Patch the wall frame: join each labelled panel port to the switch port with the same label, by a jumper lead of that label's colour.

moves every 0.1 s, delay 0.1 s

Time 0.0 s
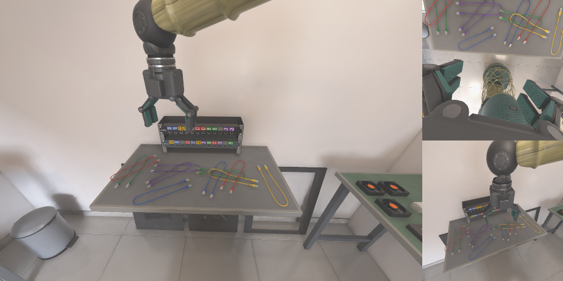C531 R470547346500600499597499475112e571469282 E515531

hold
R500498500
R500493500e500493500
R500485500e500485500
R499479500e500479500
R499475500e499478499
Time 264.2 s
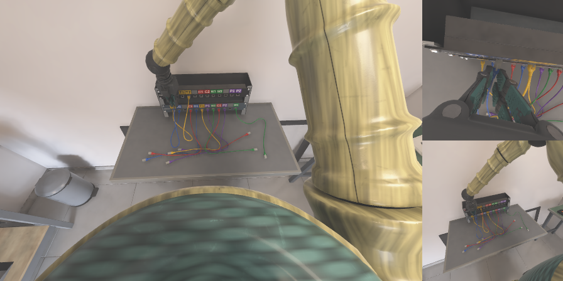C554 R451625401503597524599499489011e529493339 E497554

hold
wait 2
R500499500
hold
hold
R499500499
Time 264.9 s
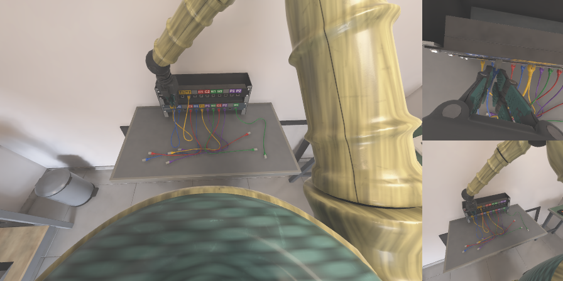C554 R451625401503597524599500489011e529493339 E497554

R497500499
R497501499
R497502500
R497502500
R499501501499499500500
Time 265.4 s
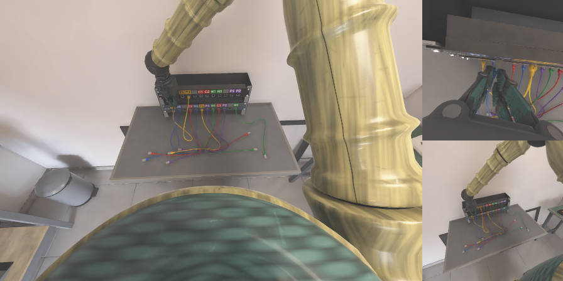C554 R450626401503597524599499489011e528493338 E497554

R500499502497496500500
R502498503494493500500
R503496503491491501500
R504495503489489501500
R503496503492492501500
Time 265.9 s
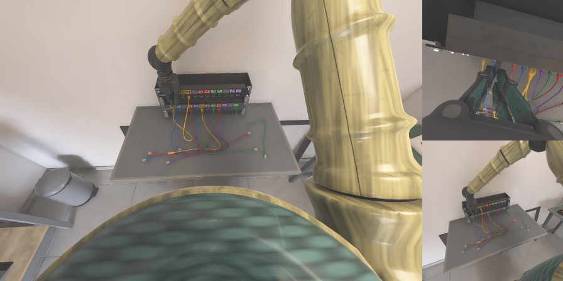C554 R451624402501599512600499501011e538499345 E497554

hold
hold
hold
R500498503497498499500
R501497505494497499500
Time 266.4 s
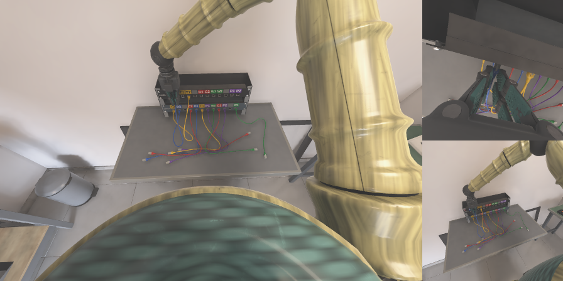C554 R451624402500600508600499504011e540501347 E497554

R501497507496498500500
R500499508
R500499508
R500500509e501504503
R500500511
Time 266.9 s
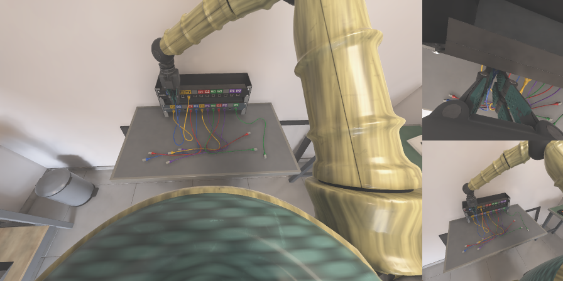C554 R451623404501600502600499507011e542506350 E497554

R500500512
hold
R500500507
R500499503
R500499499
